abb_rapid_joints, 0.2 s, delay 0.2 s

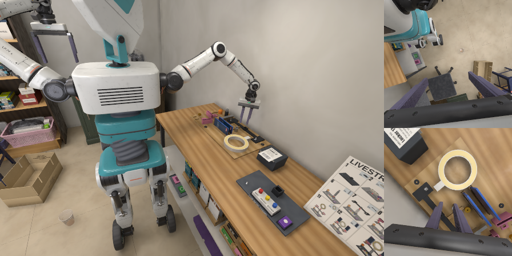R joints -33 124 -86 77 -142 -52 -76, 44 -740 123, -1 0 -100, 61 79 0, 33. L joints -11 135 45 100 -40 104 -141, 339 282 472, 0 0 -100, 0 100 0, 128. Torso joints 398. Base. Camera -767 -37 720, 77 -31 -56, -33 -94 6
T_ROB_R: MoveAbsJ [-33.3,123.9,-86.3,77.4,-141.5,-52.4,-75.9], vmax, fine, tool0;
T_ROB_R: g_MoveTo 32.5;
T_ROB_L: MoveAbsJ [-10.8,134.5,45.0,99.5,-40.3,104.1,-141.2], vmax, fine, tool0;
T_ROB_L: g_MoveTo 128.0;
Set_torso [397.6];
Set_base [0.0,0.0,0.0];

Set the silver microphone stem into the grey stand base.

T_ROB_R: MoveAbsJ [-32.5,124.3,-85.4,77.6,-143.3,-51.7,-80.8], vmax, fine, tool0;
T_ROB_R: g_MoveTo 35.5;
